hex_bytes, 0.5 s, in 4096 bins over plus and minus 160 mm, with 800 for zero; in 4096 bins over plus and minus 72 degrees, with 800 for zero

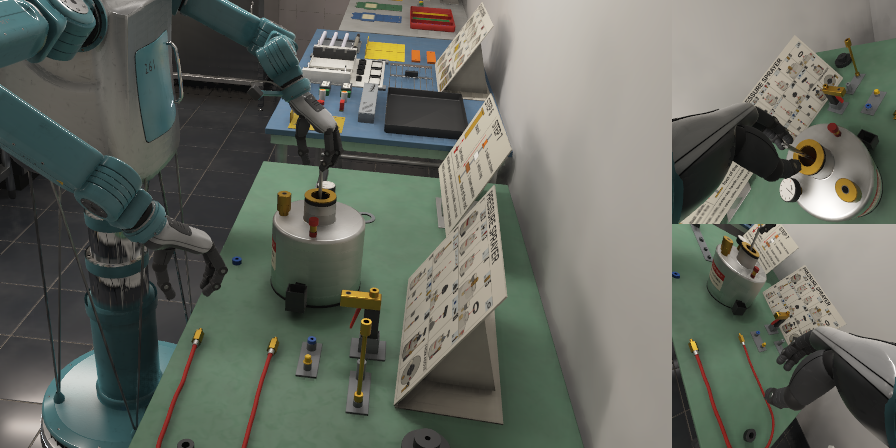R -191 620 899, 0 100 0, 91 0 41, 40, tips 15 19 124, 23 74 125, 6 74 125. L -5 576 1320, 0 100 0, -90 0 43, 26, tips 15 -26 125, 23 -67 126, 7 -68 126. Base. Camera 868, 3 48 88, 100 -6 0

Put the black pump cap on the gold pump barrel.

80080080080080080095D800800800800800800800800800802804814800800800A858008008007E272780C800800800800800800
